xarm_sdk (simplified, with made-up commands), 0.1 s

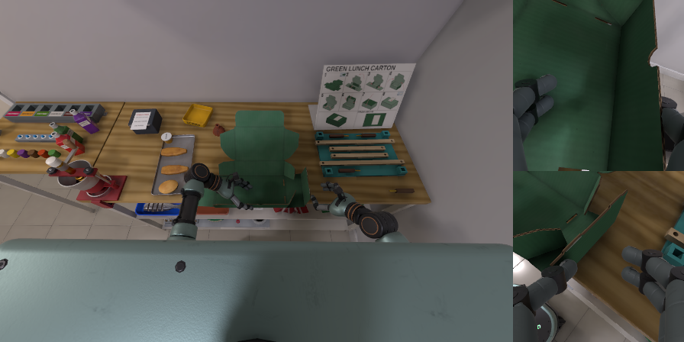R 373 -243 96, 65 39 -65, 62 -77 15, 45, tips 0 -30 145, 12 31 147, -12 32 147. L 375 34 41, -10 -76 -64, -95 -12 29, 87, tips 0 52 145, 12 -49 147, -12 -54 146. Base. Head 1 62. Camera 111 -2 761, 47 1 -88, 1 -100 0
right.set_servo_cartesian([373.5, -242.9, 96.1, 167.0, -48.0, 48.6])
right.set_gripper_position(303)
right.move_thumb(0.0, -30.5, 145.0)
right.move_index(11.5, 31.5, 146.9)
right.move_middle(-11.5, 31.6, 146.8)
left.set_servo_cartesian([374.7, 33.5, 40.6, 156.0, -45.3, -65.2])
left.set_gripper_position(583)
left.move_thumb(0.0, 51.8, 145.0)
left.move_index(11.5, -49.3, 146.5)
left.move_middle(-11.5, -54.4, 145.8)
base.move(0.0, 0.0, 0.0)
head.move(0.6, 61.9)

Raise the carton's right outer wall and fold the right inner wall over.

right.set_servo_cartesian([380.8, -217.3, 116.3, 179.8, -48.2, 35.6])
right.set_gripper_position(314)
right.move_thumb(0.0, -31.8, 144.9)
right.move_index(11.5, 31.6, 146.9)
right.move_middle(-11.5, 31.9, 146.9)
left.set_servo_cartesian([372.3, 35.1, 28.8, 151.9, -43.6, -62.5])
left.set_gripper_position(476)
left.move_thumb(0.0, 41.8, 145.0)
left.move_index(11.5, -41.3, 146.5)
left.move_middle(-11.5, -44.4, 146.8)
base.move(0.0, 0.1, 0.0)
